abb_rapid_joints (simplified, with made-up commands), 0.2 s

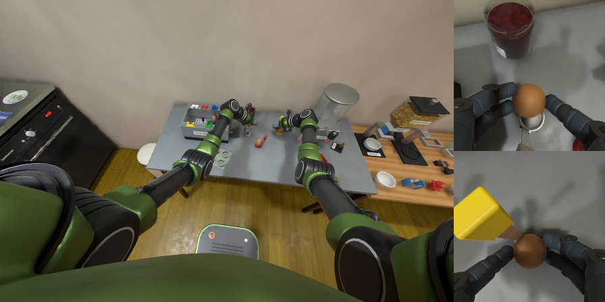R joints 10 42 45 46 -75 62, 791 -263 44, 44 0 -90, 0 -100 0, 32, tips 0 -26 145, 12 23 146, -12 24 147. L joints -15 40 54 46 -71 66, 771 -45 97, 52 -19 -83, -34 -94 0, 30, tips 0 25 145, 12 -22 146, -12 -23 146. Torso joints 617. Base. Camera 104 7 808, 52 7 -85, 12 -99 0
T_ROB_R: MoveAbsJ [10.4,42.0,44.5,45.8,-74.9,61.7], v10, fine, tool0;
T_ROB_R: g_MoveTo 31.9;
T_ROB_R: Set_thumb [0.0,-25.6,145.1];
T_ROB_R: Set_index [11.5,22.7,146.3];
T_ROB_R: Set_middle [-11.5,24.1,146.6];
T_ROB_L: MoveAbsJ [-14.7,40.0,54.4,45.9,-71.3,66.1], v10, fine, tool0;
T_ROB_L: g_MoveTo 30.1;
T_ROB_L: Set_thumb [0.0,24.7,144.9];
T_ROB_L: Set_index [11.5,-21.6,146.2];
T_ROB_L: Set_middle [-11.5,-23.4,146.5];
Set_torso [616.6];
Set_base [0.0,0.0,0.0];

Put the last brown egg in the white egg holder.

T_ROB_R: MoveAbsJ [10.4,42.0,44.5,45.8,-74.8,61.7], v10, fine, tool0;
T_ROB_R: g_MoveTo 37.0;
T_ROB_R: Set_thumb [0.0,-28.6,145.1];
T_ROB_R: Set_index [11.5,26.7,146.3];
T_ROB_R: Set_middle [-11.5,28.1,146.6];
T_ROB_L: MoveAbsJ [-14.7,40.0,54.4,45.9,-71.4,66.1], v10, fine, tool0;
T_ROB_L: g_MoveTo 15.2;
T_ROB_L: Set_thumb [0.0,14.8,141.9];
T_ROB_L: Set_index [11.5,-13.7,143.8];
T_ROB_L: Set_middle [-11.5,-14.3,144.1];
